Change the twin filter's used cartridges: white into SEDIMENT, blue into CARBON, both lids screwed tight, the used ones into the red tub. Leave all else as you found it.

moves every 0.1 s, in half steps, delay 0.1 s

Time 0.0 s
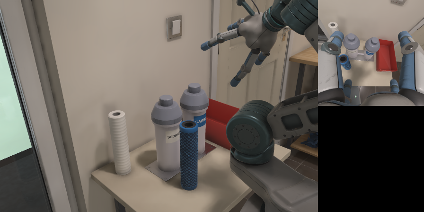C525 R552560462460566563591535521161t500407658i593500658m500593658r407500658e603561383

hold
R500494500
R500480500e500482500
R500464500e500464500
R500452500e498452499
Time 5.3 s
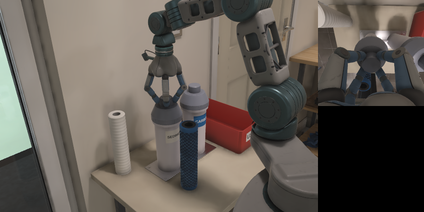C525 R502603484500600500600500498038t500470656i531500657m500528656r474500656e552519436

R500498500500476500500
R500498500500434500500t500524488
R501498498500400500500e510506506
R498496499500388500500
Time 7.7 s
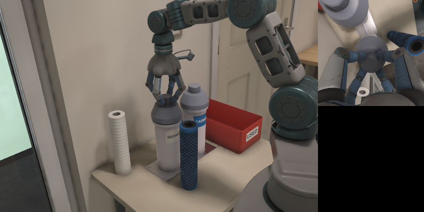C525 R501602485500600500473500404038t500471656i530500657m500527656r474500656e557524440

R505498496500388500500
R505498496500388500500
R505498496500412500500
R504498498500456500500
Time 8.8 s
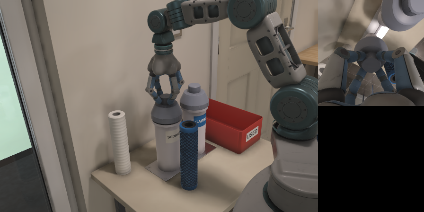C525 R501602484500600500551500414041t500469657i532500657m500529656r472500657e557524440

Rt500495500i505500500m500507500r492500500
Rt500494500i505500500m500507501r491500500
Ri503500500r494500501
Rt500499501m500503501
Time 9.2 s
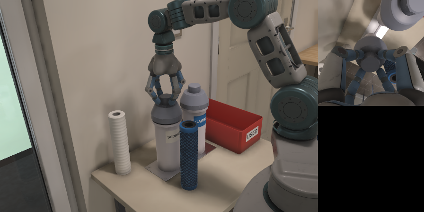C525 R502602484500600500551500414054t500463657i537500657m500535657r464500657e557524440

R500500500500524500500
R500500500501566498500
R499500502501598498500m500501500e498502499
R499500502500608500500
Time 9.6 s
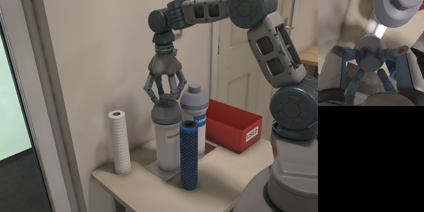C525 R502602484500600500523500403056t500462658i538500657m500537657r462500658e557524440

R502500501500610500500
R502500501500612500500
R498500499500610500500
R500500500500610500500
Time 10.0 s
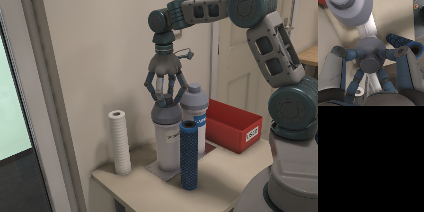C525 R502602484500600500446500416057t500462658i538500657m500538657r462500658e557523439

R500498500500610500500
R500500500500610500500e500500500
R500500500500610500500
R500500500500610500500
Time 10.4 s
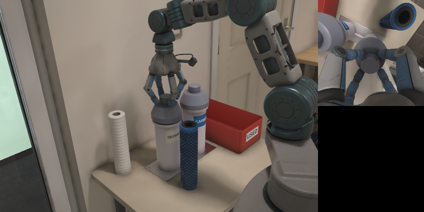C525 R502602484500600500402500480057t500462658i538500657m500538657r462500658e556522439

R497500501500610500500
R499500502500610500500
R502500501500610500500
R502500501500610500500e500500500
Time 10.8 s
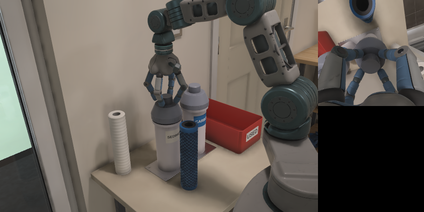C525 R502602484500600500417500556057t500462658i538500657m500538657r462500658e555521438

R498500499500610500500
R500498500500612500500
R500498500500610500500
R500500500500610500500
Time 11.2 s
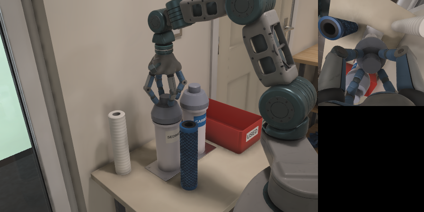C525 R502602485500600500483500599057t500462658i538500657m500538657r462500658e554521438

R500500500500610500500
R500500500500610500500e500498500
R499500502500586500500
R502500501500544500500
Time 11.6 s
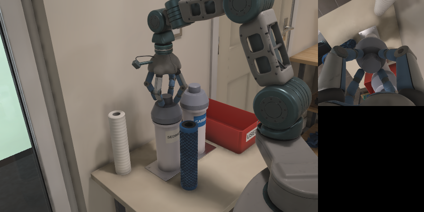C525 R501602485500600500557500582057t500462658i538500657m500538657r462500658e554520438

hold
hold
hold
Rt500506500i494500500m500494500r506500500
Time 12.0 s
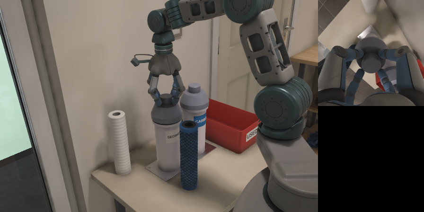C525 R502602485500600500566500575057t500462658i538500657m500538657r462500658e554520438

Rt500503499i497500499m500496499r504500499
Rt500511496i484500494m500483494r517500494
Rt500505500i496500500m500495500r505500500
Rt500502501i503500501m500503501r498500501
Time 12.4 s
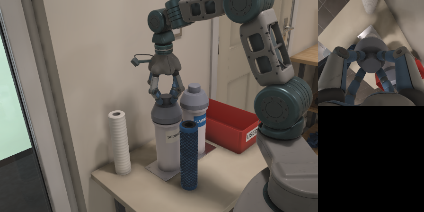C525 R502602485500600500566500576042t500470656i531500656m500530656r470500656e554520438

Rt500505498i490500496m500490496r510500496
Rt500515492i473500487m500473487r526500487
Rt500523488i464500480m500463479r536500479
R500500500500494500500i466500481r534500480
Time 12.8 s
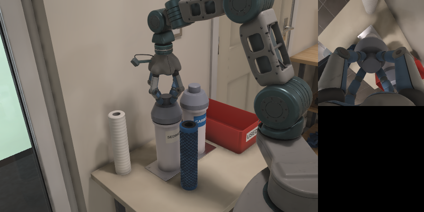C525 R502602485500600500565500576039t500471655i530500655m500529656r472500656e554520438

R500498500500458500500r534500481
R500498500500416500500t500521490
R500498500499394502500
R500498500499390502500
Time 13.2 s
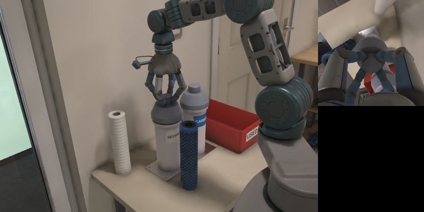C525 R502602485500600500522500598039t500471655i530500655m500529656r472500656e554520438

R500498500500390500500
R498498499500390500500
R498496499500390500500
R498496499500390500500e504508505
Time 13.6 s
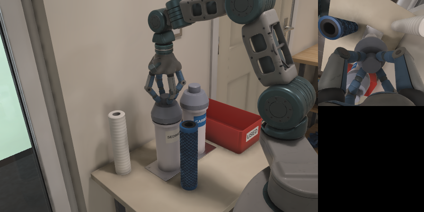C525 R502602485500600500446500584039t500471655i529500655m500529656r472500656e555521438

R498496499500390500500
R498496499500390500500
R498496499498390499500
R499496497498390499500
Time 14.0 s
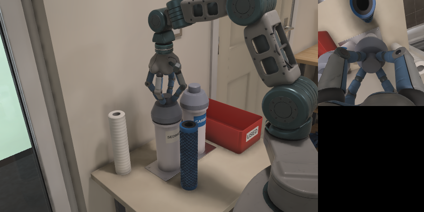C525 R502601485500600500402500520039t500471655i529500655m500529656r472500656e556522439

R501496498500390500500
R501496498500392500500
R501496498500392500500e505508503
R501496498500390500500
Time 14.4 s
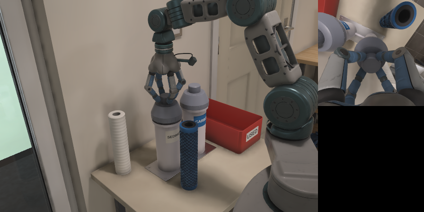C525 R501601485500600500417500445039t500471655i529500655m500529656r472500656e556523440

R501496498500390500500
R501496498500390500500
R501496498500390500500
R501496498500390500500t500521489i467501482m500465479r533501481
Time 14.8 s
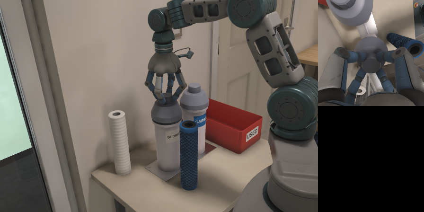C525 R501601485499600500482500402039t500471655i529500655m500529656r472500656e557524440

R501496498501392498500
R501494498501398498500
R501488498500434500500
R500484500
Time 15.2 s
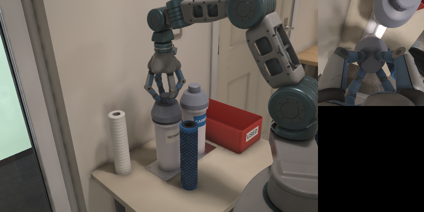C525 R501600484500600500547500412039t500472655i529500655m500529656r472500656e557524440

hold
R500496500
hold
R502498501500500500500
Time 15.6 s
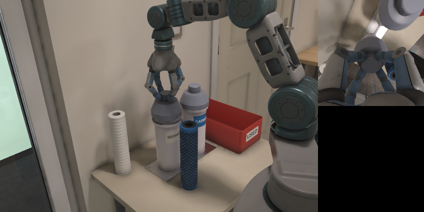C525 R502599485500600500548500412039t500472655i529500655m500529656r472500656e557524440

R500498500i467501482m499464478r533501481
R500484500i467501482r533501481
R500458500i467501482r533501482
R508440498500504500500
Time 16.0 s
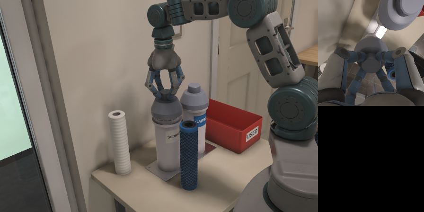C525 R502595485500600500548500412039t500472655i529500655m500529656r472500656e557523439

R523438494500508500500i467501482m499464478r533501482e524492489
R553450489500516500500i467501482m499464478r533501482
R585470483500524500500i467501482m499464478r533501482
R605496477500528500500i467501482m499464478r533501482
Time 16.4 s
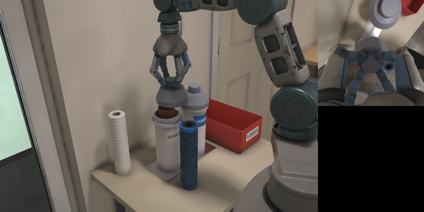C525 R512585483500600500538500407039t500472655i529500655m500529656r472500656e566520435

R609518478500528500500i467501483m499464478r533501482
R604540479498528499500i467501483m499464478r532501482
R594560480498528499500i467501483m499464478r532501482
R581576481498528499500i467502482m499464478r532502482
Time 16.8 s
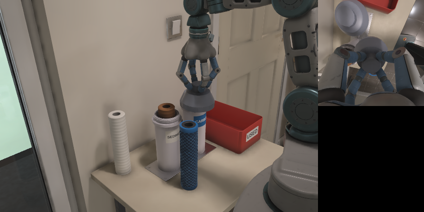C525 R533593478500600500518500402039t500472655i529500656m500529656r472500656e582516426

R570586483500528500500i467502482r532502482
R556596486500528500500i467502482r532502482
R544604490500526500500i467502482r532502482
R534608491500526500500i467502482m499464477r532502482
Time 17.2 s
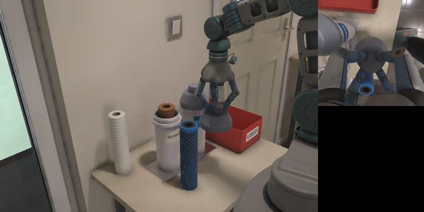C525 R546613475500600500498500400039t500472655i529500656m500529656r472500656e587516425

R528610494501526498500i467502482m499464477r532502482e485520531
R520610494501526498500i467502482m499464477r532502482
R515612495500526500500i467502482m499464477r532502482
R508608498500526500500i467502482m499464477r532502482
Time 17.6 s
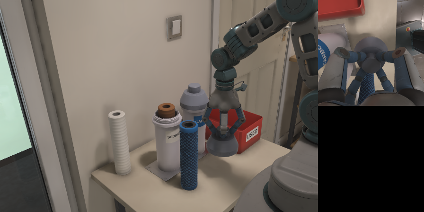C525 R551637474500600499479500402039t500472655i529500656m500529656r472500656e582521433

R504602500500524500500i467502482m499464477r532502482
R503582499502518501500i467502482m499464477r532502482
R500558500i467502482m499464477r532502482
R498534499502502501500i467502482m499464477r532502482
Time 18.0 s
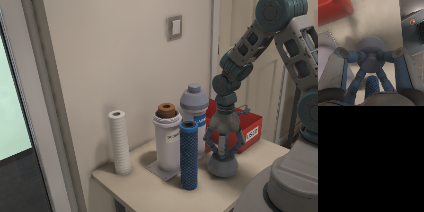C525 R551655473500600499467499406039t500472655i529500656m500529656r472500656e575529443

Ri467502482m499464477r532502482
Ri467502482m499464477r532502482
R500500500i467502482m499464477r532502482
Ri468502482m499464477r532502482
Rt500516492i475502488m499471484r525502488
Rt500506498i491501497m500490496r509501497
Rt500499500i501500500m500501500r499500500
Rt500497500i503500500m500503500r497500500
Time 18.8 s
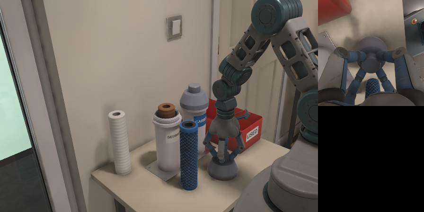C525 R551657473500600500466500406041t500470656i531500656m500530656r471500656e574530444

Rt500495500i505500500m500504500r495500500
Rt500491501i509500501m500509501r490500501
Ri508500501m500509501r490500501
Rt500494501r493500501
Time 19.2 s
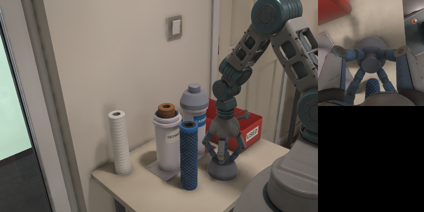C525 R551657473500600500466500406058t500462656i539500657m500538657r462500657e574530444

R500496500t500497501m500503501
R499474502
R496448502
R487422506502502504500
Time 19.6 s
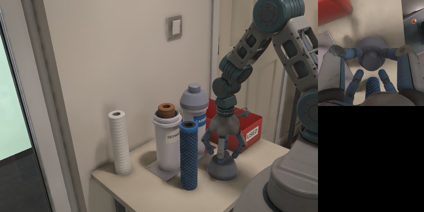C525 R551651474500600500466500406064t500459657i541500657m500541657r459500657e576527441

R475406510503502507500
R464398512505502510500
R455398514506502513500
R451400514505504518500
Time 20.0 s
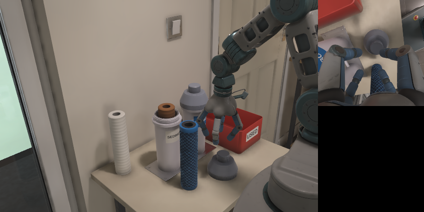C525 R544631476493600504465501406064t500459657i541500657m500541658r459500657e583519431

R448402514507504519500
R442406513509504523500
R434412507510504525500
R428416504510504528500
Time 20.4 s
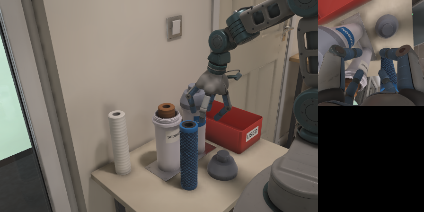C525 R531611479477597511461502408064t500459657i541500657m500541658r459500657e588516423

R426420500510504528500
R429418499513504532500
R437418502512504534500
R450428504511504531500
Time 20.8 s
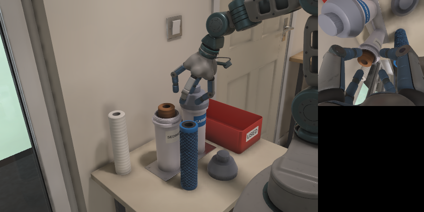C525 R516594479458588520458501409064t500459657i541500657m500541658r459500657e592514417

R465444503508504524500
R480468501505502515500
hold
R499500502
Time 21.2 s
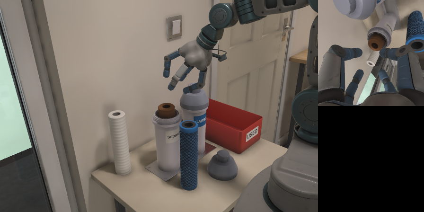C525 R511586480448582525457500410064t500459657i541500657m500541658r459500657e594514415

hold
hold
Rt500497501i505500502m500503501r495500502
Rt500485504i522500504m500515504r478500504
Rt500468504i550500500m500533504r451500500
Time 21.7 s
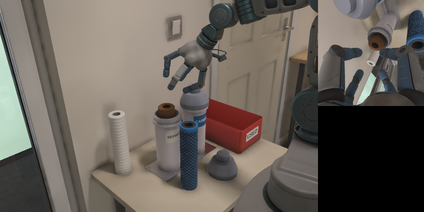C525 R511586480448582525457500410068t500456658i544500658m500543658r456500658e594514415

Rt500459500i564500489m500540501r437500489
Rt500465496i554500483m500538496r447500483
Rr463500480
Ri517500488r482500487
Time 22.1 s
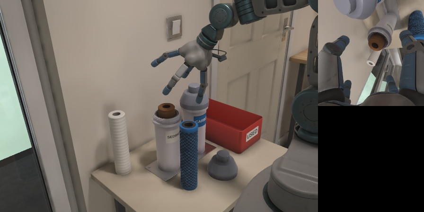C525 R511586480448582525457500410156t500411659i609500650m500586660r391500650e594514415

Ri512500490r489500491
Ri508500493r495500496
R496512502t500512500m500489500
R490534505m500488500r499500499
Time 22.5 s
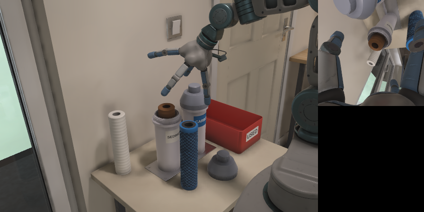C525 R511586480448582525457500410161t500408658i623500639m500593658r377500639e594514415

R480560509t500511499m500489499
R474584512t500510499m500490499e466514542
R471588515t500511500m500489500
R476578511t500512500m500488500
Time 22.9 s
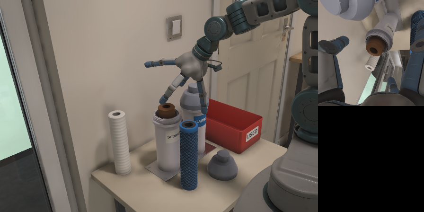C525 R507600482448582524457499410134t500425657i624500638m500578658r376500638e587516423

R478562508t500512500m500488500
R484548506t500512500m500489500
R492530505t500512500m500488500
R496514502t500512500m500488500
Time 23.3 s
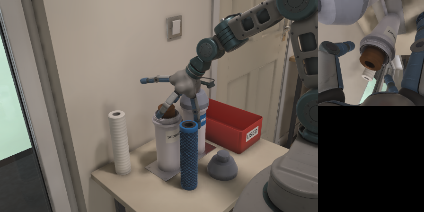C525 R503612484448582524457499410105t500440657i624500638m500564658r376500638e581519429

Rt500512500m500488500
Rt500505500m500488500
Rt500504500m500495500
Rt500501500m500499500
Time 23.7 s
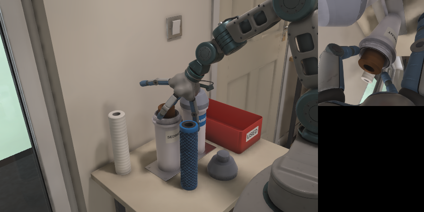C525 R502613484448582525457500410079t500452658i624500638m500550658r376500638e581519429

Rt500509499i498500502m500489498r501500501
Rt500510500i501500500m500489500r499500500
Rt500512500m500488500
Rt500504499i501500500m500493499r500500501
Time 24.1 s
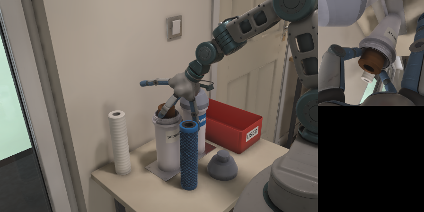C525 R502613484448582525457500410061t500461657i624500638m500540657r376500638e581519429

Rt500514495i497500503m500479492r505500504
Rt500522490i493500506m500466484r507500506
R500486500t500524489i493500506m500464482r507500506
R500460500t500525489i493500505m500463481r507500505
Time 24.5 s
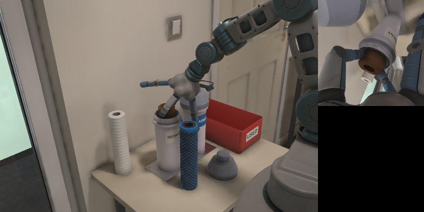C525 R502613484448582524457499410052t500465656i620500642m500536656r381500642e581519429

R499428502i493500505m500462481r507500505
R500402500i493500505r507500505
R500388500i493500505r507500505
R500384500i493500505r507500505
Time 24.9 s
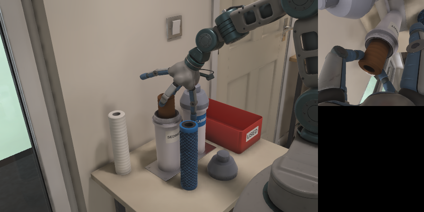C525 R503597484448582525457500410052t500466656i612500648m500536656r389500648e586516423

R498384499i493500504r507500504
R498384499i493500504
R499382502
R499382502t500524490i495500503r504500502
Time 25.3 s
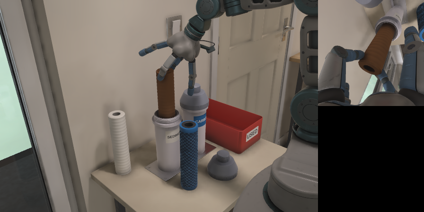C525 R502573484448582525457500410052t500466656i603500653m500536656r397500653e589514420

R506390499500502500500r505500502
R518404495498506499500
R543424492499512497500
R576446489498518496500
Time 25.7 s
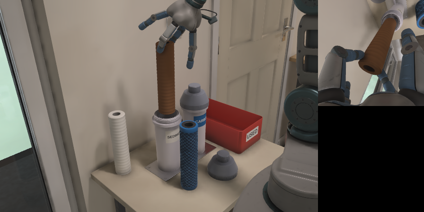C525 R505552483449582526454500411052t500466656i600500655m500536656r402500655e589514419

R601464491497522498500
R611480498497522498500
R611496509498522496500
R609506523498522496500e541500469
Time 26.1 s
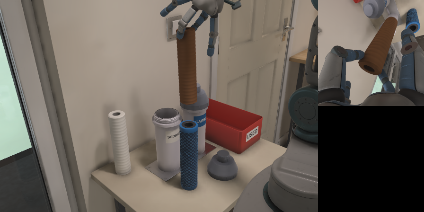C525 R526546482455584532441499419052t500466656i599500656m500536656r402500655e598514410

R602514537499522497500
R597520553498524499500
R584528566498524499500
R571534579501524498500
